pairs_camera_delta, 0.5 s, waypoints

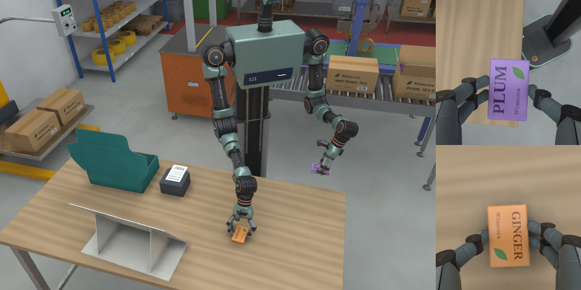R 98 384 1569, -8 93 35, -93 -20 30, 51, tips 0 -34 145, 12 34 146, -12 34 146. L 483 105 1691, -31 75 59, 29 -52 81, 50, tips 0 34 145, 12 -33 146, -12 -33 147. Base. Camera 1297, -4 -78 -62

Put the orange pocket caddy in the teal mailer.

R: position x=-1 y=-16 z=-12 rotation rx=-0.1 ry=+0.5 rz=+0.1 grip=-15 thumb thumb_x=+0 thumb_y=+10 thumb_z=-2 index index_x=+0 index_y=-10 index_z=-1 middle middle_x=+0 middle_y=-10 middle_z=-1 | L: position x=+1 y=+0 z=+1 rotation rx=+0.3 ry=+0.1 rz=-0.1 grip=-14 thumb thumb_x=+0 thumb_y=-10 thumb_z=-2 index index_x=+0 index_y=+8 index_z=-1 middle middle_x=+0 middle_y=+10 middle_z=-2 | base forward=+0 left=+0 turn_left=+0.0
